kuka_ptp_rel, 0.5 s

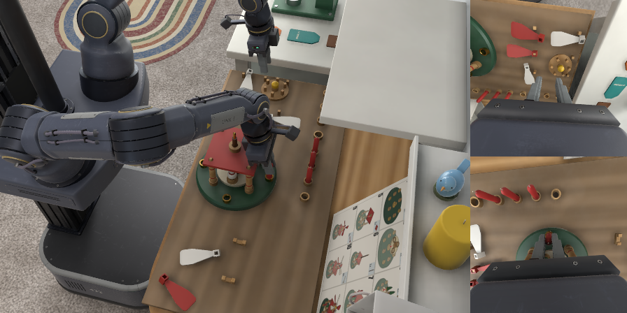R joints -1 63 33 85 -72 56 -112, 552 -8 85, 24 0 -97, -1 -100 0, 13. L joints 3 26 -5 105 -26 40 10, 474 281 156, 14 0 -99, 0 100 0, 28. Torso joints 452. Base. Camera 672 -711 1106, -17 56 -81, 97 25 -3

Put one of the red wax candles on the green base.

R: PTP_REL {A1 0.02, A2 -0.26, A3 0.15, A4 -0.02, A5 0.24, A6 0.22, A7 -0.22}
R: GRIP(27.5)
L: PTP_REL {A1 0.22, A2 0.04, A3 0.40, A4 -0.14, A5 0.31, A6 -0.05, A7 -0.61}
